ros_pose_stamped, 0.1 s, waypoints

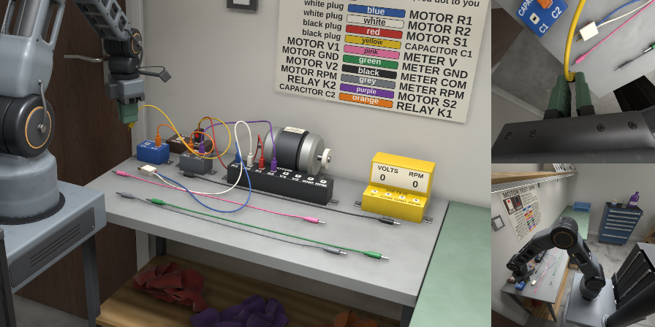R 487 46 952, 3 -1 -100, -52 -86 0, 11. Base. Camera -733 -807 1492, 84 36 -41, 41 -91 3
pose: {position: {x: 0.4873, y: 0.0463, z: 0.9525}, orientation: {x: 0.963, y: -0.267, z: 0.014, w: 0.003}}
gripper: {position: 0.0106}
base: {forward: 0.0000, left: 0.0000, turn_left: 0.000}

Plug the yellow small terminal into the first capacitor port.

pose: {position: {x: 0.5019, y: 0.0499, z: 0.9580}, orientation: {x: 0.980, y: -0.150, z: 0.129, w: 0.017}}
gripper: {position: 0.0000}
